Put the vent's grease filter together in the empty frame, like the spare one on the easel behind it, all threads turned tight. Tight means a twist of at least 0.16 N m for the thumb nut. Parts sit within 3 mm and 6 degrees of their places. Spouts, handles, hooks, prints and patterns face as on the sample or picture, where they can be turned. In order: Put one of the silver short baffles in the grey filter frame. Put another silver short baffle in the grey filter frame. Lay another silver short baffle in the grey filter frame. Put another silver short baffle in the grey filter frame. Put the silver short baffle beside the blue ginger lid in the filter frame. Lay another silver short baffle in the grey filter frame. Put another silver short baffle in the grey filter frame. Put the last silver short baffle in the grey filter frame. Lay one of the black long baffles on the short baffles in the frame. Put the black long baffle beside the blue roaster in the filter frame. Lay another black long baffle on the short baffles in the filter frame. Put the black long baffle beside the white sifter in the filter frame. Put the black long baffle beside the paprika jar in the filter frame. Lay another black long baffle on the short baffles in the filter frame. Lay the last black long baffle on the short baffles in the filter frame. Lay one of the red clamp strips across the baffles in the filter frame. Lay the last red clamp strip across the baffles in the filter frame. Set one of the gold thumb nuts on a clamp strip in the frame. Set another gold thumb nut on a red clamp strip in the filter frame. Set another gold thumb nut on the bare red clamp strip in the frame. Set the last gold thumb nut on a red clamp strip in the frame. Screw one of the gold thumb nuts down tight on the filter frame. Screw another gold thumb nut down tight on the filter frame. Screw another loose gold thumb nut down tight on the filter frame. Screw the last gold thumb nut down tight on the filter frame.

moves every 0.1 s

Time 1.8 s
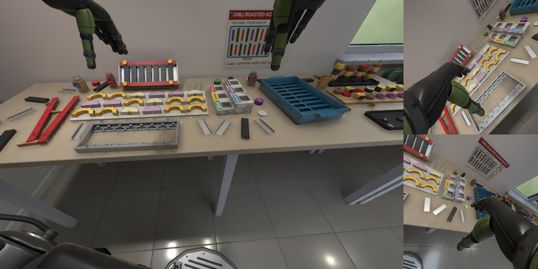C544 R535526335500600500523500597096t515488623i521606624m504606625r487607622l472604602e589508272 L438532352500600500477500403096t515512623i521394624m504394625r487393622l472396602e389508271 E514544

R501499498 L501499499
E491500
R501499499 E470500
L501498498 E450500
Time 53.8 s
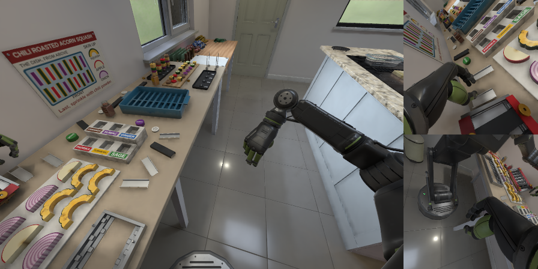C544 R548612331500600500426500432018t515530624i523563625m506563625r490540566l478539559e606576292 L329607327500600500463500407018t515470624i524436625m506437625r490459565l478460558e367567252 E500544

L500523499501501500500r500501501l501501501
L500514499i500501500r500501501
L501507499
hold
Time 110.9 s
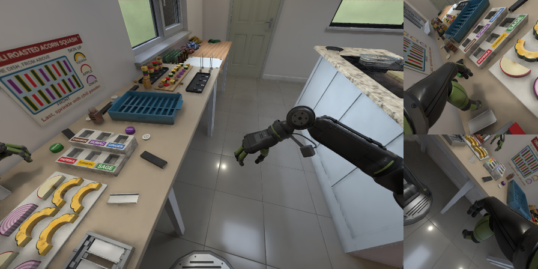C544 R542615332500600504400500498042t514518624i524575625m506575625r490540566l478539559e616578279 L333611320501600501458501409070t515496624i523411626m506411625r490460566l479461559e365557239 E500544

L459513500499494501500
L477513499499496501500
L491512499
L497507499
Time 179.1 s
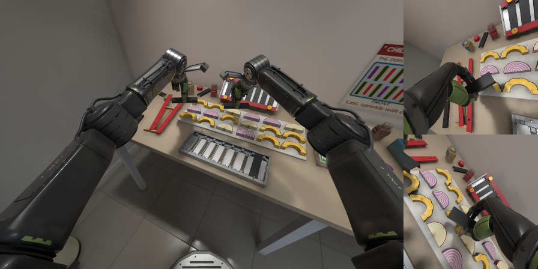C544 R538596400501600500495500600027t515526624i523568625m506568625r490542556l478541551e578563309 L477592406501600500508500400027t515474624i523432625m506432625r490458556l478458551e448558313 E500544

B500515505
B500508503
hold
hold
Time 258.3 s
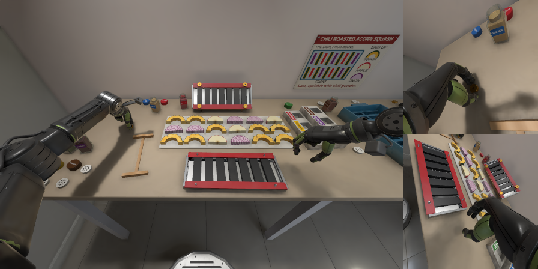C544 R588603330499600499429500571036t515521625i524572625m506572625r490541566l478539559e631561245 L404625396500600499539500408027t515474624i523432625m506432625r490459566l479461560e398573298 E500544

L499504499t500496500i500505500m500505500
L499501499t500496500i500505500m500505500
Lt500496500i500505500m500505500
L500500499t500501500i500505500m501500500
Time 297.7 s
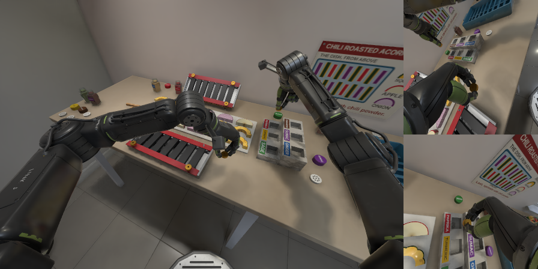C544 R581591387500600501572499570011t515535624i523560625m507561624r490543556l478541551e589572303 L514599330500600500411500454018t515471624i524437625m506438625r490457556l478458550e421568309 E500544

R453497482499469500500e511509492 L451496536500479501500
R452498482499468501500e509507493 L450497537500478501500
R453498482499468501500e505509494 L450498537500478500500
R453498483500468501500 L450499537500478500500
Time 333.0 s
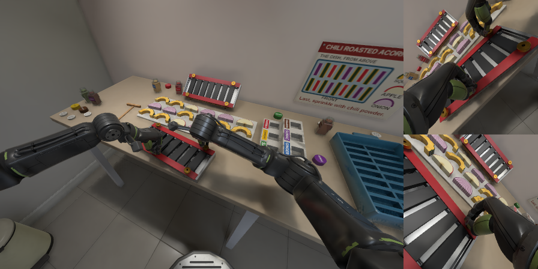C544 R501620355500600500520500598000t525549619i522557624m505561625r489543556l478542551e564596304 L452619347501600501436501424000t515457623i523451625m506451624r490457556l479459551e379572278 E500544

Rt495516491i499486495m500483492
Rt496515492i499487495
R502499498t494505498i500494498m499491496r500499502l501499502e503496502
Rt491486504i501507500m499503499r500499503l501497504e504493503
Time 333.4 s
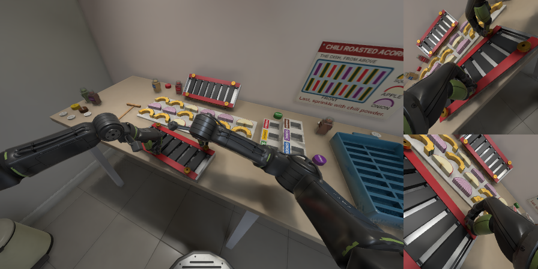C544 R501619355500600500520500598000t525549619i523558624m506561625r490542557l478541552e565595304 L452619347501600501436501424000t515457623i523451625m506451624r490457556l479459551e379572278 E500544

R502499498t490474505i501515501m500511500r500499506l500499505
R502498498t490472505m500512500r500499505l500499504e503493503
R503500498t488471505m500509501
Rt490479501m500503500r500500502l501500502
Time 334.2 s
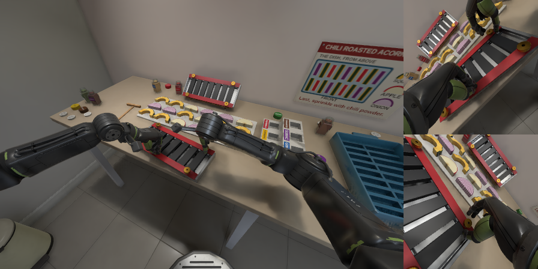C544 R502619354500600499502501600038t515520624i524572625m507573625r490541565l478540559e570592305 L451619347501600501436501423000t515457623i523451625m506451624r490457556l479459551e379572278 E500544

R501500500500462500500t501502500l501500501
R501500500500462500500r500499501
R501500500499462501500l501499501
R500500501499462501500
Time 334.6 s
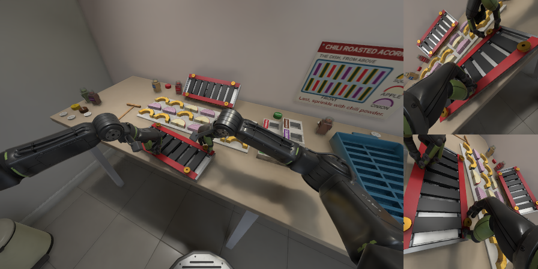C544 R502619354501600500447501585037t515521624i524572625m507573625r490540566l479539560e581590302 L451619347500600501436501423000t515457623i523451625m506451624r490457556l479459551e378572278 E500544

R500500501500461501500
R500500501500461501500
R501500501499462500500
R501500500500465500500
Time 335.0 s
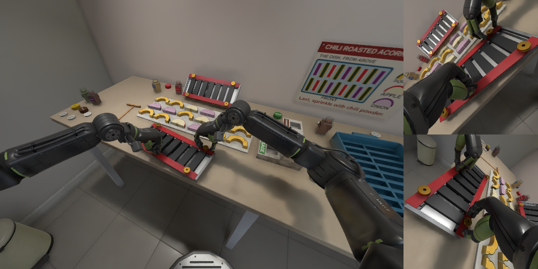C544 R502619354501600500409501542037t515521624i524572625m507573625r490540566l479539560e584587303 L451619347500600501436501423000t515457623i523451625m506451624r490457556l479459551e378572278 E500544

R500499500500479501500
R500500501500493501500
hold
R500500500
Rt500504500i500496500m500496500
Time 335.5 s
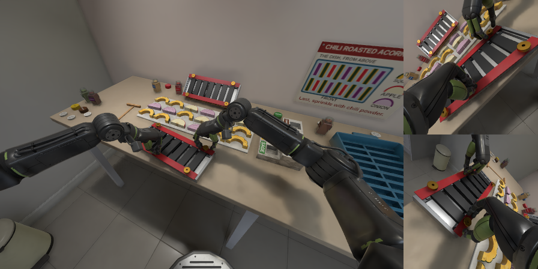C544 R502619354500600501405500531037t515521624i524572625m507573625r490540566l479539560e583587303 L451619347500600501436501423000t515457623i523451625m506451624r490457556l479459551e378572278 E500544

R500500499
R500500498499500500500t500504500i500495500m500496500
R500501498t500504500i500495500m500496500
Ri500495500m500496500
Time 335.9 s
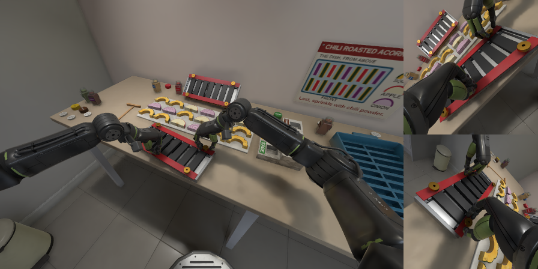C544 R502619353500600500405500531026t515526624i524566625m507568625r490540566l479539560e583587303 L451619347500600501436501423000t515457623i523451625m506451624r490457556l479459551e378572278 E500544

R500501501t500504500i500495500m500496500
R500501501t500504500i500495500m500496500
Rt500504500i500501500m500501500
R501502500t500507498i499496499m500497499r500501499l500500499
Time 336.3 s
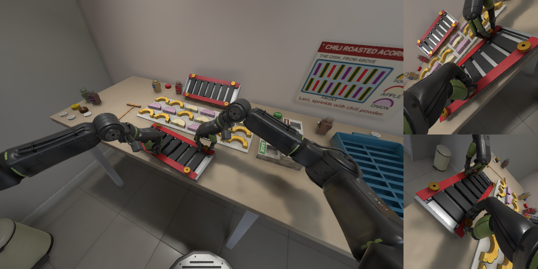C544 R502619353500600500405500531021t515529625i524563626m507565625r490540566l479539560e583587303 L451619347500600501436501423000t515457623i523451625m506451624r490457556l479459551e379572278 E500544

Rt502520493i498489496m499491496r500500497l500500498
Rt503531487i497483493m499484493l501500497
Rt503531486i497483493m499484493r500500497
Rt503531486i497483493m499484493r500500497l501501497
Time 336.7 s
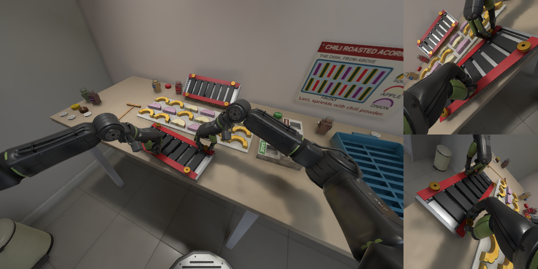C544 R502619353500600500405500530016t515531623i523561625m506564624r490540563l479539557e583587303 L451619347500600501436501423000t515457623i523451625m506451624r490457556l479459551e378572278 E500544

R500500502500502500500i498484494r500500497
R500500503500507500500r500500497l500500498
R500500503500513500500r500501497l500500498
R500500503500517499500
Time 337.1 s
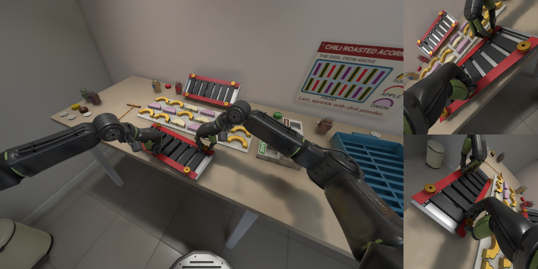C544 R502619353500600499410500543016t514531623i525560625m505563624r490540559l479540554e583587303 L451619347500600501436501423000t515457623i523451625m506451624r490457556l479459551e378572279 E500544

R500500503501520499500r500501498l500501498
R501500503501521500500
R501500503500521500500
R501500503500521500500t509531486m500484493r500501498l500501499
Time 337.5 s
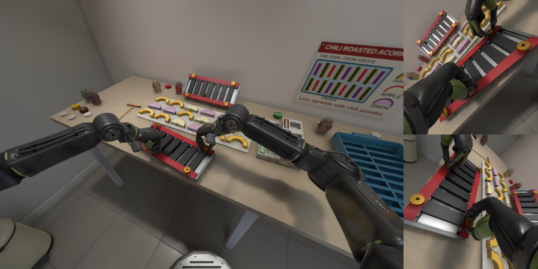C544 R502619353500600499426501567015t510532623i525559624m506564624r490541558l478540552e584589302 L451619347500600501436501423000t515457623i523451625m506451624r490457556l479459551e379572278 E500544

R501500503501521500500
R501500503501522500500t512531487r500501499l500501499
R501500503500521499500t514532487r499502499
R501500503500516499500t516532486m499482492
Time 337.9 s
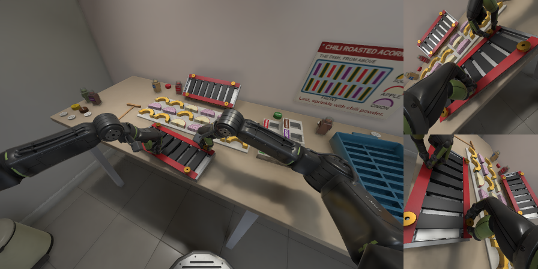C544 R502619353500600499448501586015t507532623i525557624m507564625r490543556l478542551e582590302 L451619347501600502436502423000t515457623i523451625m506451624r490457556l479459551e379572279 E500544

R502500503500511500500
R501500501500496500500t518532486i496488495m498482492
hold
Rt519533485
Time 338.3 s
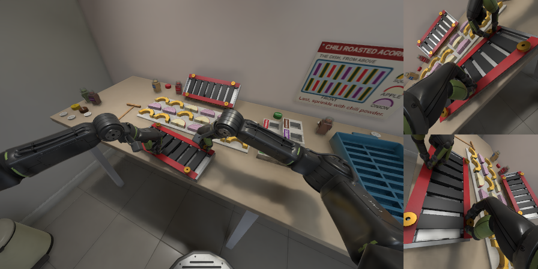C544 R501619353500600500446500584014t515532624i524557624m507565625r490543556l478542551e582590302 L451619347500600501436501423000t515457623i523451625m506451624r490457556l479459551e379572278 E500544

Rt513532485
Rt504527487i497488495m499481491
Rt496500501i499496498m500493497 L498514499
R504499499t495485506i501502501m500504501
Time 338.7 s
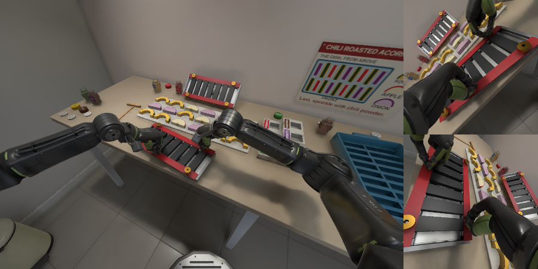C544 R501619354500600500447500584000t527550617i523556623m507561624r490543556l478542551e582590302 L452619347501600501436502424000t515457623i523451625m506451624r490457556l479459551e379572278 E500544

Rt495483506i501504501m500506501 L498513498
R504498500t495481505i501505500m500507500
R504493501499499500500t493476505i501511500m500510500r500499502l500499501
R503484501500497500500t490476504i500512501m500506501r501496503l500500503
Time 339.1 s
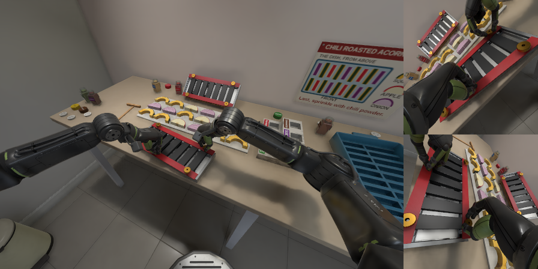C544 R502617353500600499446501584026t521528623i524565624m506572625r490542557l478541552e582590302 L451619347501600501436501423000t515457623i523451625m506451624r490457556l479459551e378572278 E500544

R502481501500490500500t491485502i500509501r500499505l500499504
R501488501500478500500t495497501r500499503
R502495502500471500500t499502500i500502501r500501505l501498505
R503498502500470501500t500503500l501498503
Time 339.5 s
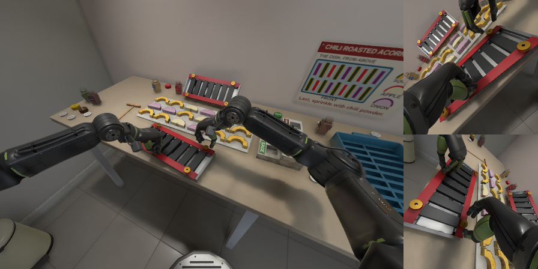C544 R502612354501600500421501561037t515520624i524572625m506572625r490541563l478539557e584586303 L451619347500600501436501423000t515457623i523451625m506451624r490457556l479459551e378572278 E500544

R503499501500472501500r500501503l501499503
R502500501500477500500r500500502
R501502501500483500500
R500504501500490500500r500499501
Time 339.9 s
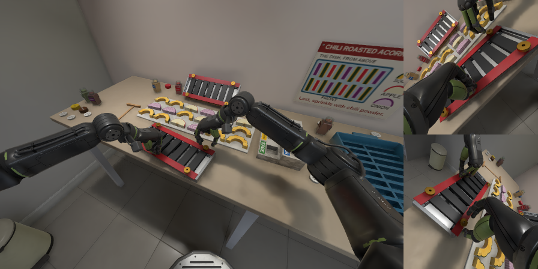C544 R503613354500600500406500534036t515521624i524572626m506572625r490541565l479539559e583585304 L451619347501600501436501423000t515457623i523451625m506451624r490457556l479459551e378572278 E500544

R500505500500495500500r500499501
R500504500
hold
R500500500
hold
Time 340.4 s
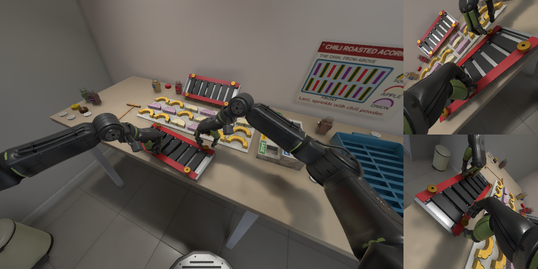C544 R503614354500600500405500531036t515521624i524572626m506572625r490540566l479539559e583586304 L451619347501600501436501423000t515457623i523451625m506451624r490457556l479459551e378572278 E500544

hold
R499503499
R497507498
R497509499500499500500
R499509500t500504500i500496500m500496500
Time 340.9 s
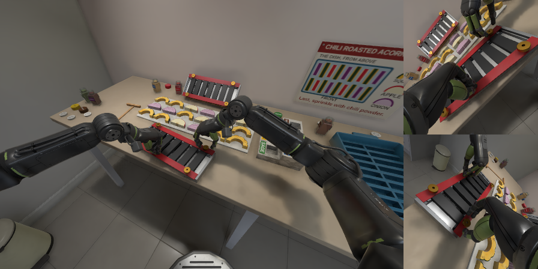C544 R502617354500600500405500531036t515521624i524572626m506572625r490540566l479539559e582587303 L451619347500600501436501423000t515457623i523451625m506451624r490457556l479459551e378572278 E500544

R500506500t501510498i499494498m500495498r500500499
R500503500t500504500i500494500m500496500r500500501
Rt500503500i500496500m500496500r500500501
R500501501i500497501m500497501
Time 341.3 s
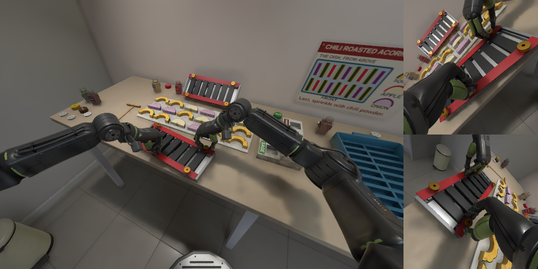C544 R502619353500600500405500531024t516527624i524565625m506567625r490540566l479539559e582588303 L451619347501600501436501423000t515457623i523451625m506451624r490457556l479459551e378572278 E500544

R500501501t499502500i500495500m500496500
R500501500t499503500i500494500m500495500
R501501500t500501500i500498499m500499500
Rt502516495i498492497m499493497r500500498l500500499
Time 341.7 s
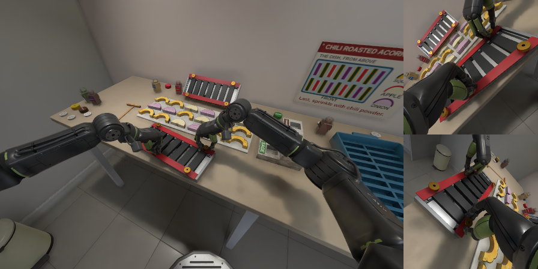C544 R502619354500600500405500531020t515528624i524563626m506564626r490540566l479539559e582588303 L451619347501600501436501423000t515457623i523451625m506451624r490457556l479459551e378572278 E500544

Rt504531488i497484494m499485493r500500497l501500497
Rt505539481i496479491m499480490r500500497
Rr500500497l501501497
Rt504538481i497479491m499479490r500500497
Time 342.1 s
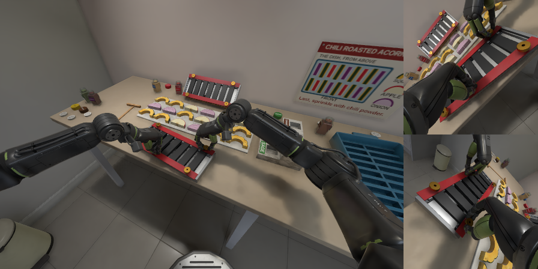C544 R502619353500600500405500530016t516532623i523561625m506564625r490540562l479540556e582588303 L451619347501600501436502423000t515457623i523451625m506451624r490457556l479459551e378572278 E500544

R501501502500501500500r500500497l500500498
R501501502500507500500t504537481r500500497l500500498
R501501503500513500500
R500501502500516500500i494481492r500501497l500501498
